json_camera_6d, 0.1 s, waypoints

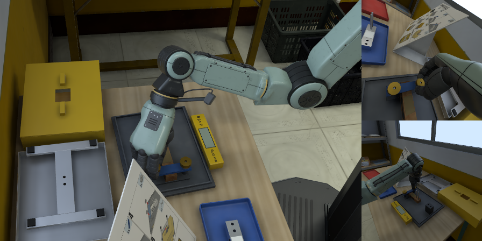R -63 111 1082, -8 67 74, -42 65 -63, 20, tips 20 37 148, 30 76 149, 8 76 149, -14 52 67. Base. Camera 951, 8 -67 -74
{"arm": {"position": [-0.063, 0.111, 1.082], "rotation": [0.905, 0.357, -0.232, -0.419, 0.650, -0.634], "gripper": 0.020, "thumb": [0.020, 0.037, 0.148], "index": [0.030, 0.076, 0.149], "middle": [0.008, 0.076, 0.149], "ring": [-0.014, 0.052, 0.067]}, "base": [0.000, 0.000, 0.000]}

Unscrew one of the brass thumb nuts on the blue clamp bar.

{"arm": {"position": [-0.065, 0.110, 1.082], "rotation": [0.967, -0.133, 0.216, 0.243, 0.730, -0.639], "gripper": 0.006, "thumb": [0.020, 0.051, 0.144], "index": [0.029, 0.070, 0.148], "middle": [0.008, 0.070, 0.147], "ring": [-0.014, 0.052, 0.067]}, "base": [0.000, 0.000, 0.001]}
